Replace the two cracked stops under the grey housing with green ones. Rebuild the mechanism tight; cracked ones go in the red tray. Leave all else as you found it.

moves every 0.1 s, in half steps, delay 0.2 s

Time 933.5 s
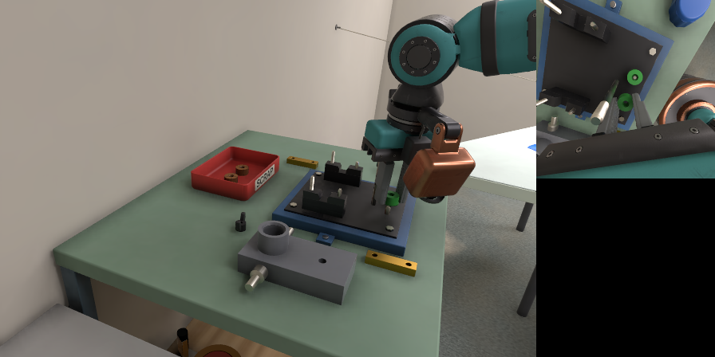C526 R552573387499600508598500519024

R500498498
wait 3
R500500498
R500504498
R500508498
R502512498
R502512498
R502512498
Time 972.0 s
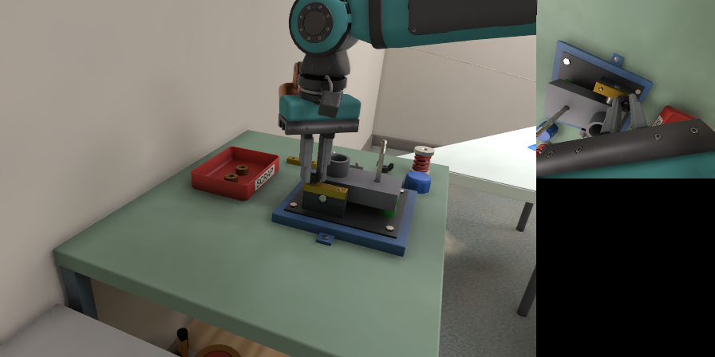C526 R521566389500600499400500497015

R501498504502644500500
R502498504502644499500
R502498503502644499500
R503498503501644499500
R503498502501644498500
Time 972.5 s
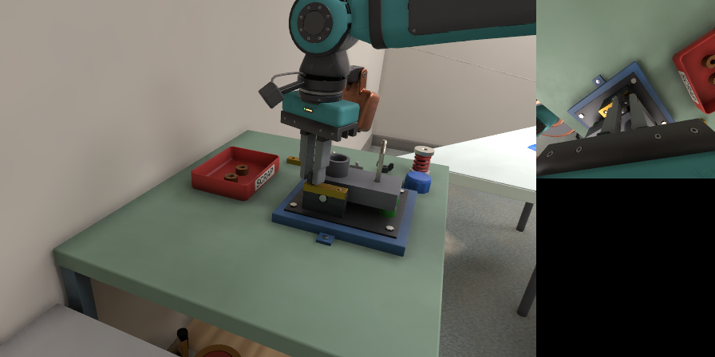C526 R521566389500600500439500579015

R504498501500636500500
R504498503500596500500
R504498502500552500500
hold
hold
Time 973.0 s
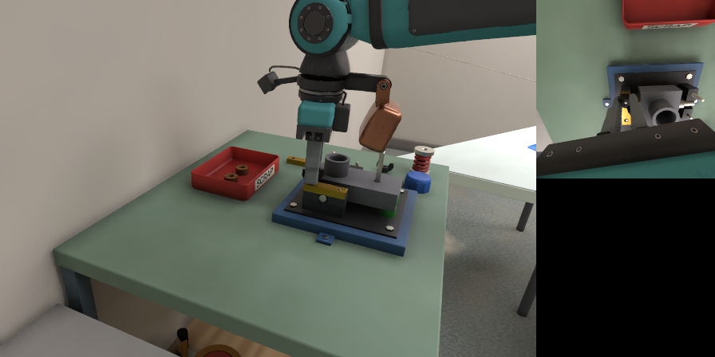C526 R521566389500600500528500596015

hold
R502498499500500500500
hold
hold
hold
R503498501500500500529
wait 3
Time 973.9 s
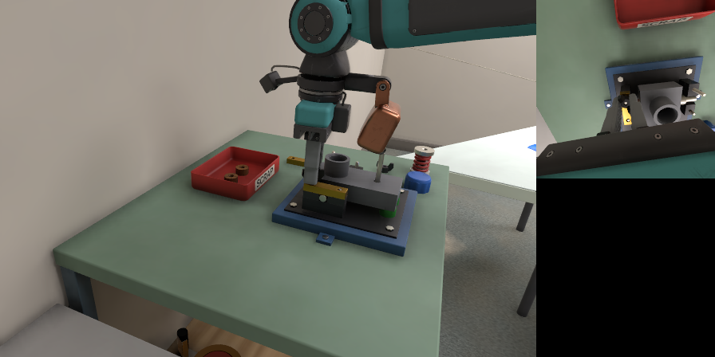C526 R521566389500600500530500595031

R502496499500496500500
R504496499500464500500
R504498499500424500500
R504498499500386500500
R502498500500366500500
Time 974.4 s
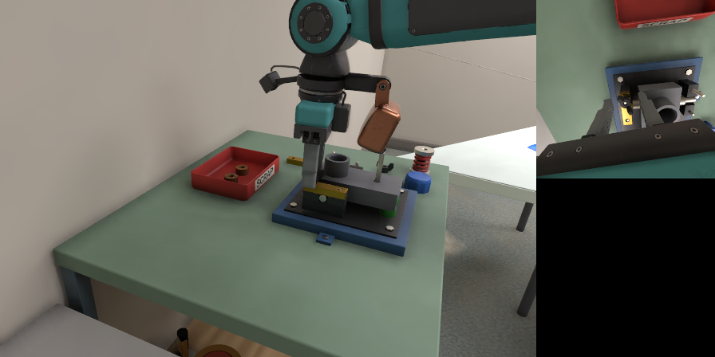C526 R521566389500600500521500598044

R502498500500358500500
R502498500500356500500
R503498499500356500500
R501498498500358500500
R502498499501358502500
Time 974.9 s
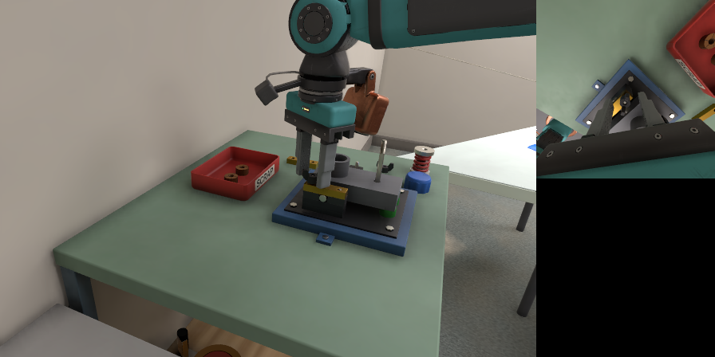C526 R521566389500600500439500579044

R502498499501356502500
R502496499501356502500
R502496500500356500500
R502496500500356500500
R502498501500356500500
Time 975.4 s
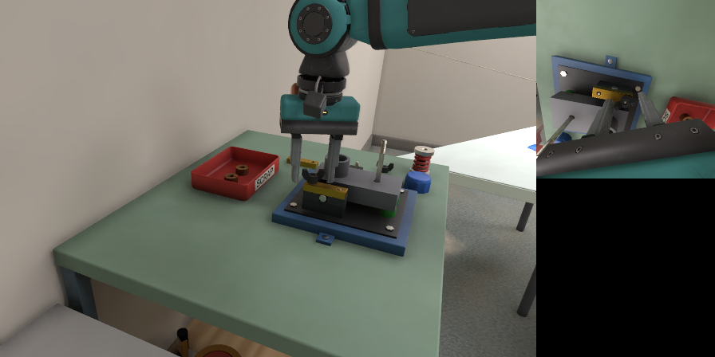C526 R521566389500600500403500477044

R503498499500356500500
R503498500500356500500
R502498499498356501500
R502498499498356501500
R502498500498356502500
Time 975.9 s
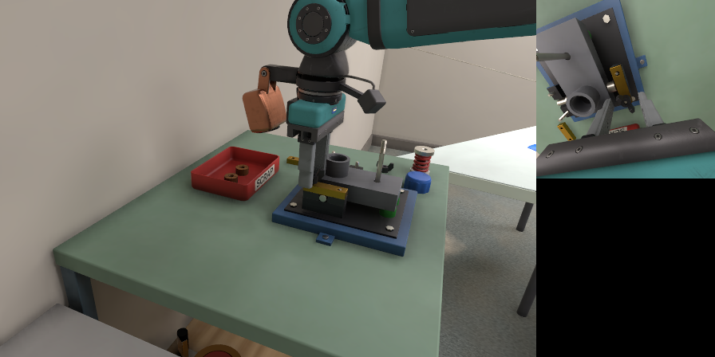C526 R521566389501600500471501404044

R502496500500358502500
R502496500500358500500
R502496501500356500500
R503498500500356500500
R503498500500356500500
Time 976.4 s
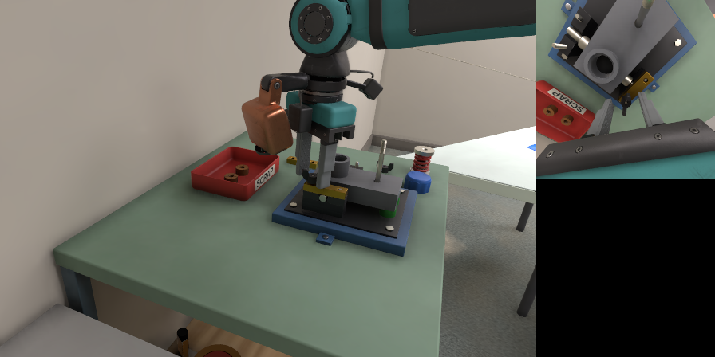C526 R521566389500600500560500420044

R502498499500356500500
R502498499500356500500
R502498500500356500500
R502496500500358500500
R503496499500386500500
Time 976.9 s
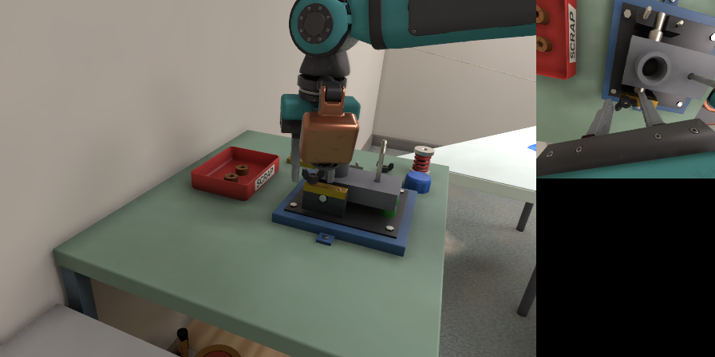C526 R521566389500600500599500513044

R501496498500430500500
hold
R503498500500494500463
R503498500
hold
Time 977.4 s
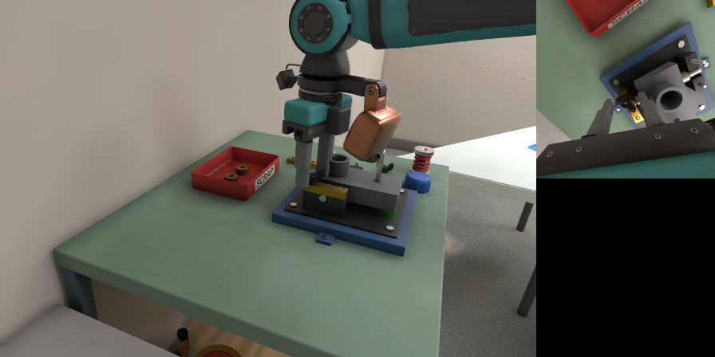C526 R521566389500600500566500575044

hold
hold
hold
R503498500500546500493
R503498500500594500500
R503498500500632500500
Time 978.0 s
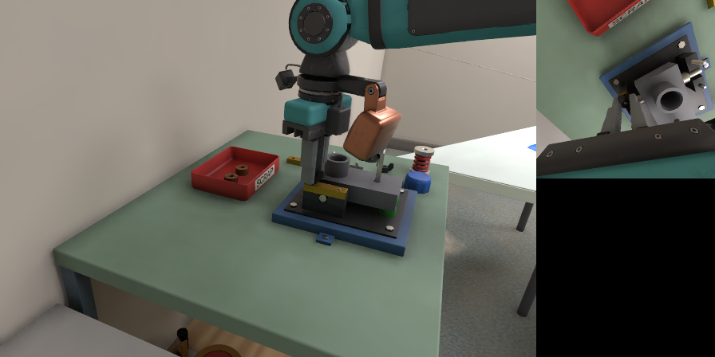C526 R521566389500600499566501575015

R503498500500642500500
R502498501500642500500
R502498500500644500500
R502498500500644500500
R500498500500644500500
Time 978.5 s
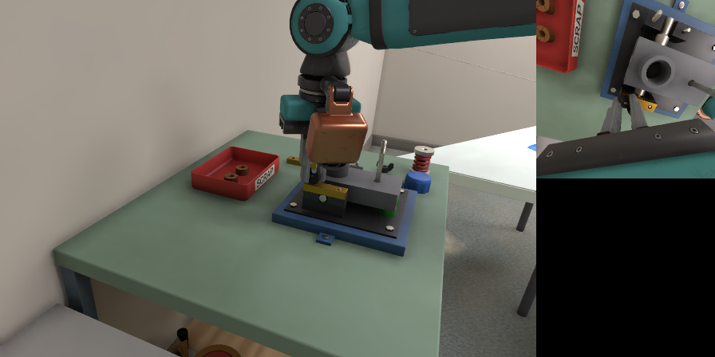C526 R521566389500600500600500503015

R500498500500644500500
R500498500500644500500
R500498500500644500500
R500498500500644500500
R500498500500644500500
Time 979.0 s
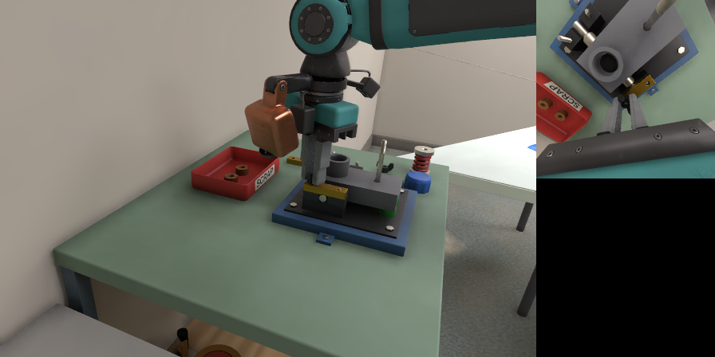C526 R521566389500600500543500410015

R500498502502644500500
R500498502502644500500
R501498502502644499500
R499498503502644499500
R500498503503644500500
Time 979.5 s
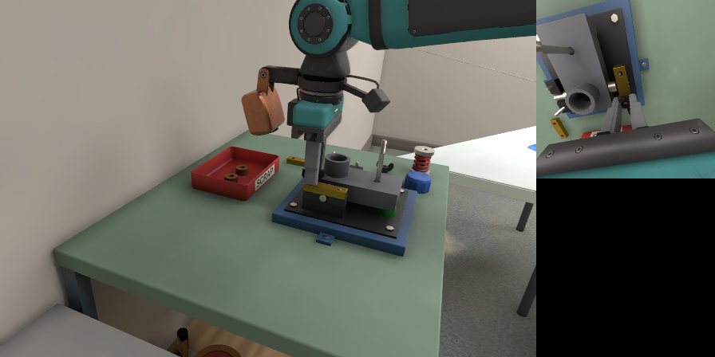C526 R521566389500600500452500412015

R500498503502644501500
R501498503502644501500
R501498502502644500500
R502498502502644500500
R500498502502644500500
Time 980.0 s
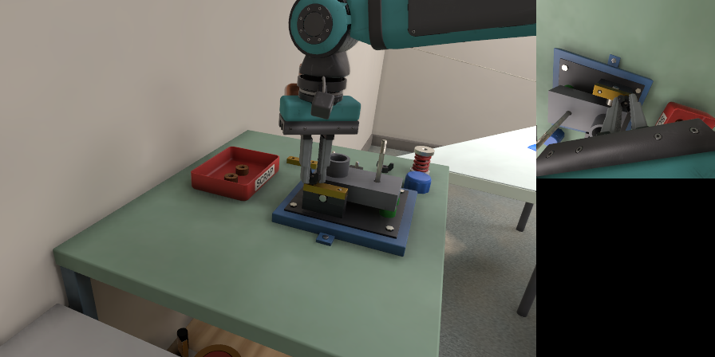C526 R521566389500600499400500508015

R502498504502644499500
R502498503502644499500
R503498503501644499500
R503498502500644500500
R504498501500636500500
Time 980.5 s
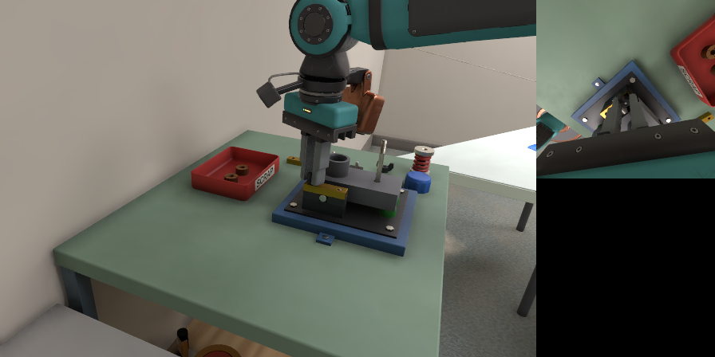C526 R521566389500600500448500585015

R502498502500598500500
hold
R502498502
hold
hold
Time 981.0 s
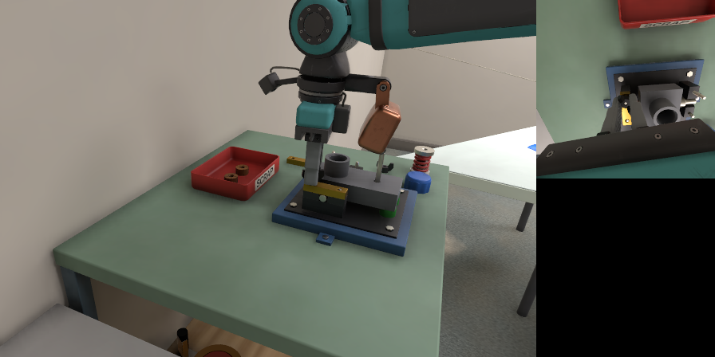C526 R521566389500600500528500596015

R503498501500500500529
hold
hold
hold
R502496499500492500500
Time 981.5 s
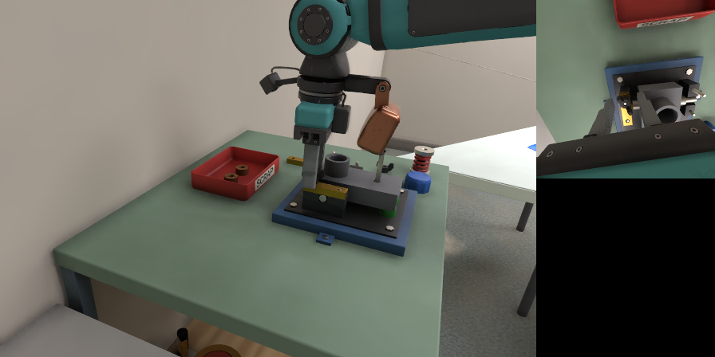C526 R521566389500600500530500595044

R502496499500452500500
R502496499500408500500
R502498500500372500500
R502498500500360500500
R502498498500356500500
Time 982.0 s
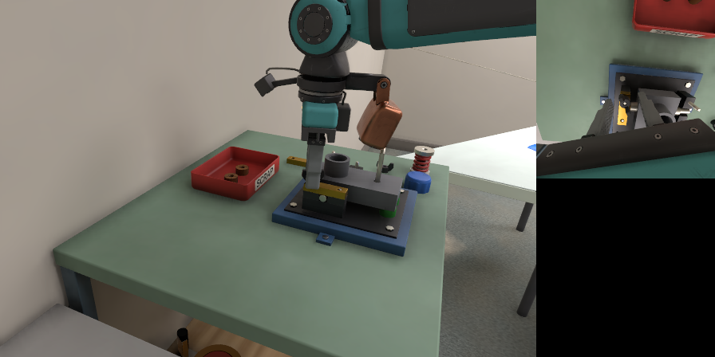C526 R521566389500600500489500599044

R503498499500356500500
R503498499500356500500
R503498500500356500500
R502498499501356502500
R502496499501356502500
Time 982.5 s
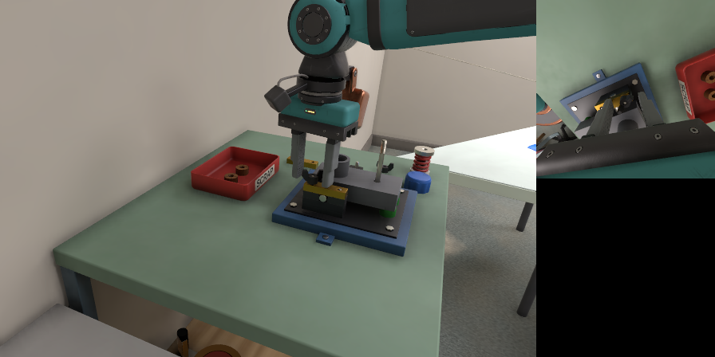C526 R521566389501600500408501540044

R502496500500356502500
R502496500500356500500
R502498500500358500500
R503498499500358500500
R503498500500356500500
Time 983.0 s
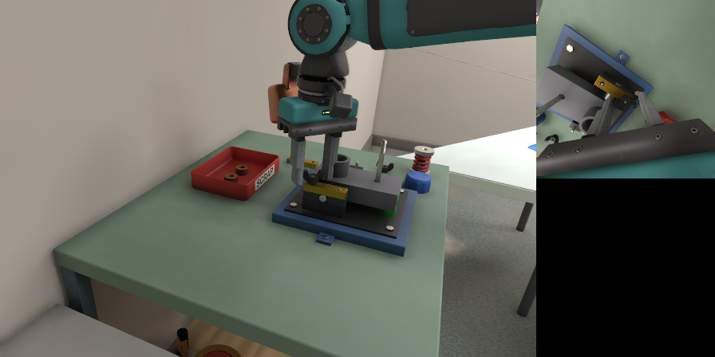C526 R521566389501600500419500441044

R503498500500356500500
R502498499500356500500
R502498499498356501500
R502496500498356500500
R502496500498356502500
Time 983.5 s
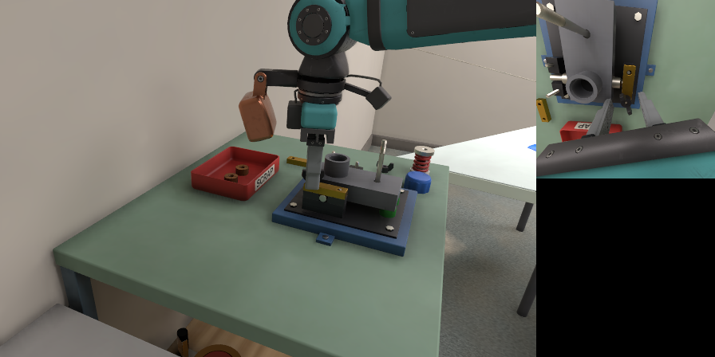C526 R521566389500600501511500401044

R502496501499356502500
R503498499500356500500
R503498500500356500500
R502498499500358500500
R502498499500358500500
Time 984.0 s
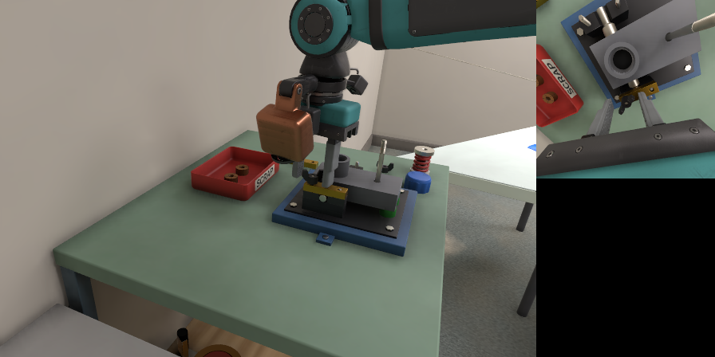C526 R521566389500600500587500450044

R502496500500356500500
R502496500500356500500
R502496500500364500500
R503498499500404500500
R503498500500448500500
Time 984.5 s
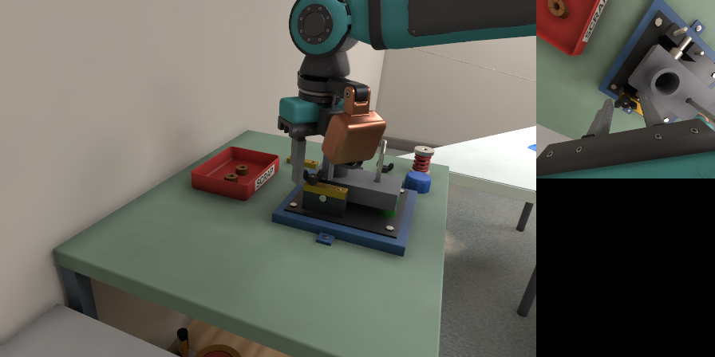C526 R521566389500600500587500550044

hold
R501498499500496500463
hold
hold
hold
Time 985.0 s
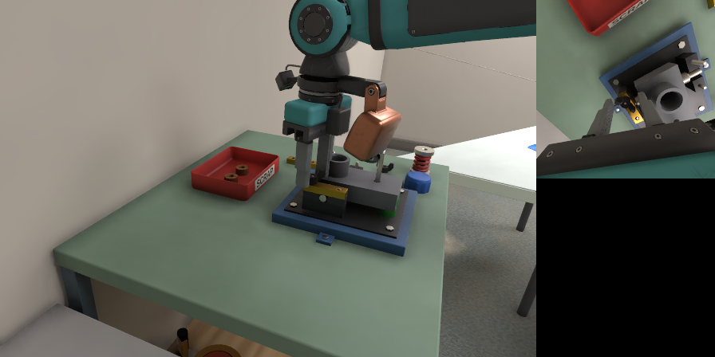C526 R521566389500600500566500575032

hold
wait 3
R503496500500548500500
R503496500500594500500
R503496500500632500500
R502496501500642500500
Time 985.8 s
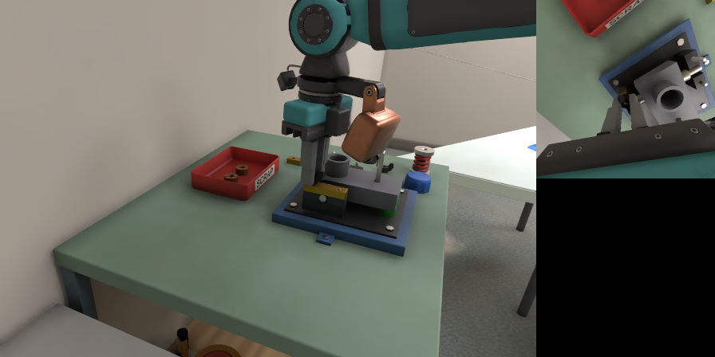C526 R521566389500600500574500567015

R502496501500644500500
R502496500500644500500
R502496500500644500500
R500496500500644500500
R500496500500644500500
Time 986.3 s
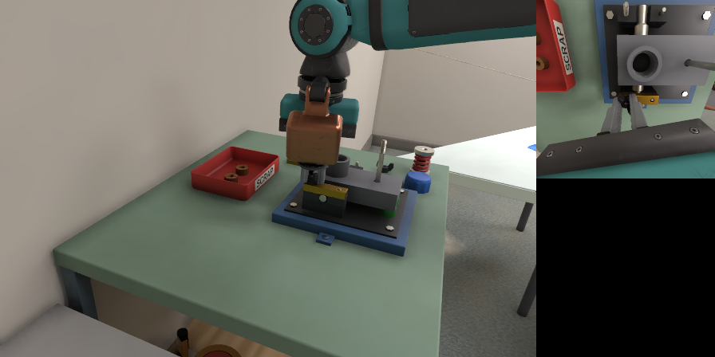C526 R521566389500600500592500462015

R500498500500644500500
R500496500500644500500
R500496500500644500500
R500496500502644501500
R500498502502644500500
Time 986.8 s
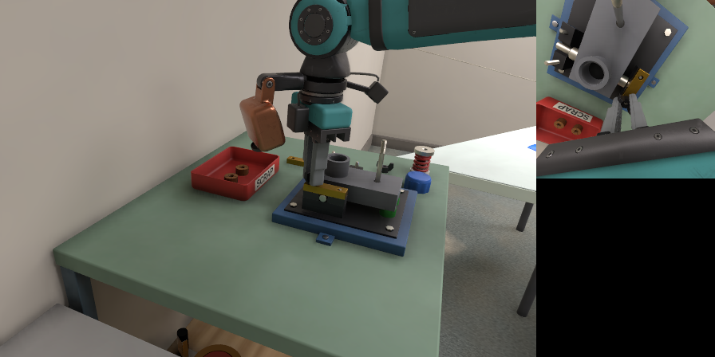C526 R521566389500600500513500401015

R500498502502644500500
R501498502502644499500
R501498502502644499500
R500496503502644499500
R500496503501644498500
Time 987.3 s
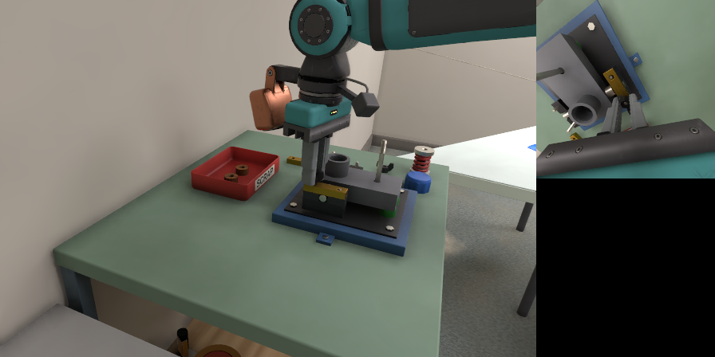C526 R521567389500600500421500439015

R501496503500644500500
R501498502502644500500
R502498502502644500500
R500498502502644500500
R501498502502644499500
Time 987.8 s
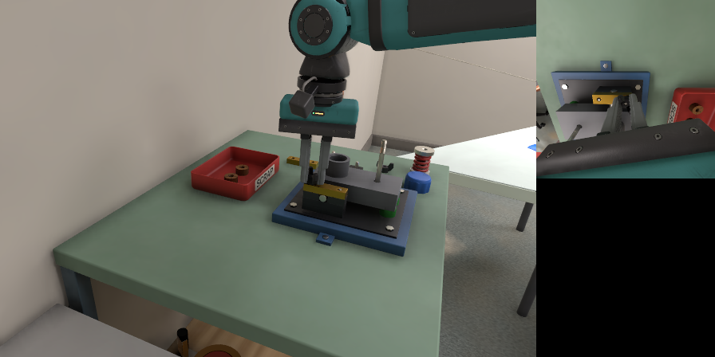C526 R521567389500600499404500528015

R501498502502644499500
R501498501500644500500
R502498501500644500500
R501498503500636500500
R502496502500596500500
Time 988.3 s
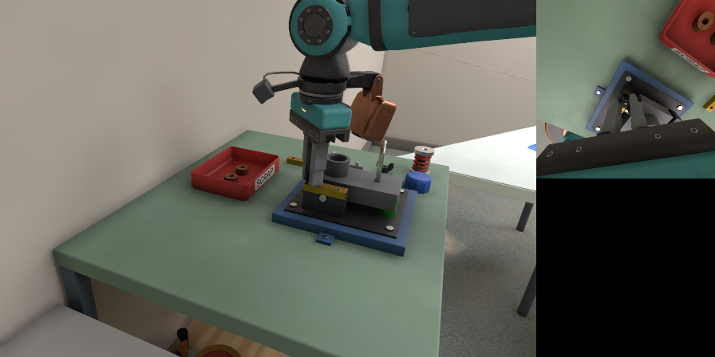C526 R521567389500600500477500597015

R502496502500552500500
hold
hold
hold
R502498499500500500500
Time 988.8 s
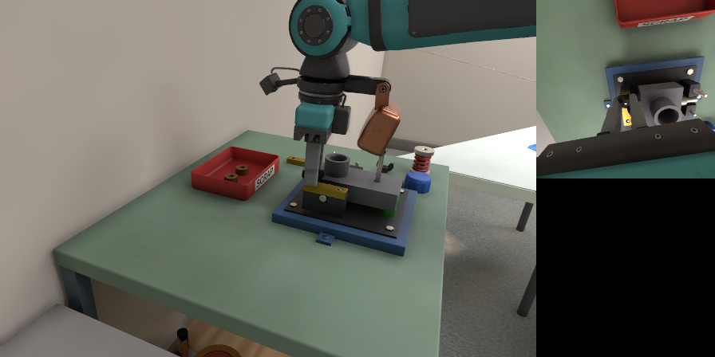C526 R521567389500600500530500595015

hold
hold
hold
R502498499500500500529
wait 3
R502496499500496500500
R503496501500464500500
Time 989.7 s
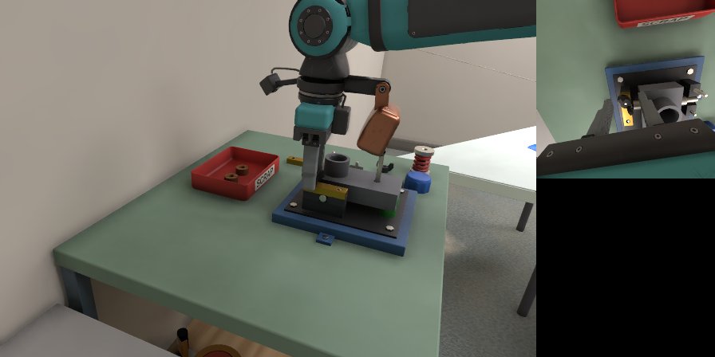C526 R521567389500600500530500595044

R503496501500424500500
R502498501500390500500
R502498500500372500500
R502498500500368500500
R502496498500366500500
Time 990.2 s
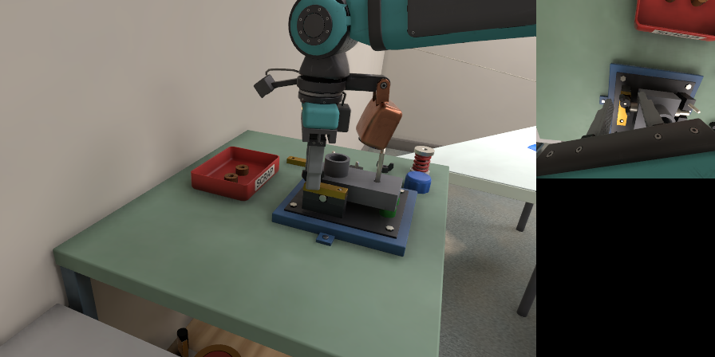C526 R521567389500600500497500600044

R503496499500366500500
R503498500502364501500
R503498500501364501500
R502498499501364502500
R502496499500366500500
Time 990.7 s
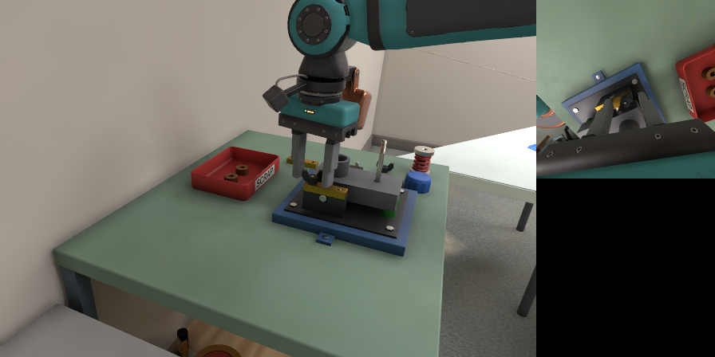C526 R521566389500600500416501554044

R502498500500366500500
R502498500500366500500
R502498500500366500500
R503496499500366500500
R503496500500366500500
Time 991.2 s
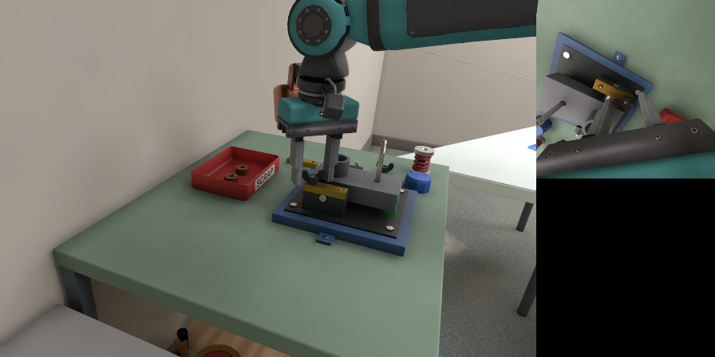C526 R521567389500600500409500460044

R503498500499396501500
R502498499498438501500
hold
R502498499500496500463
hold
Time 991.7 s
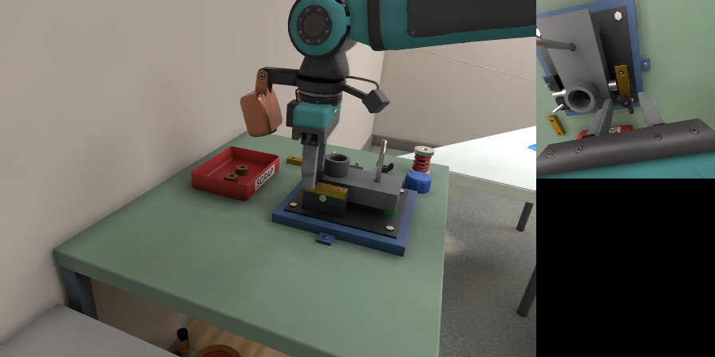C526 R521567389500600500469500405044

hold
hold
hold
hold
R503496501500544500500
R503496501500586500500
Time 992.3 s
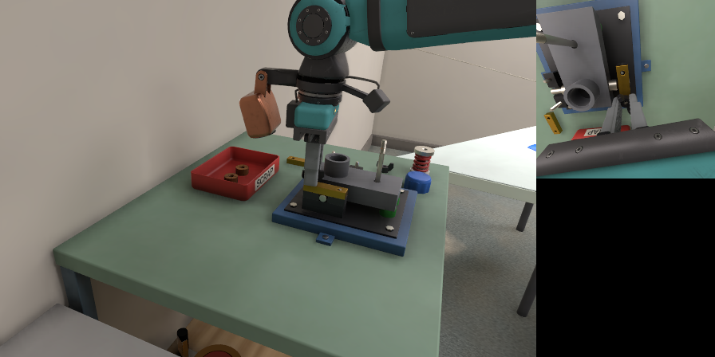C526 R521567389500600500470500404015

R503496501500604500500
R503496501500592500500
R503496500500576500500
R503496500500570500500
R502496501500568500500
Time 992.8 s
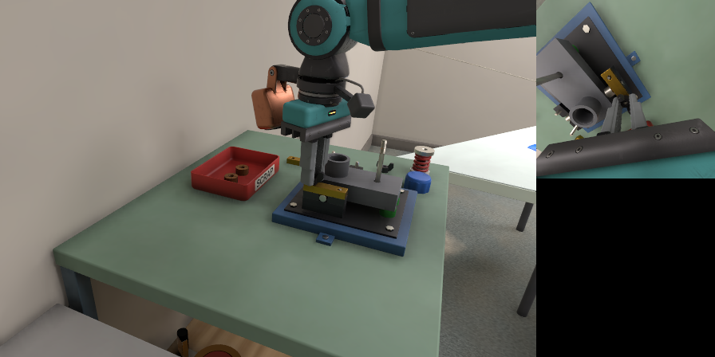C526 R521567389500600500426500433015

R502496501500568500500
R502496501502568501500
R502496501502568501500
R502496501502556501500
R502496500500542500500
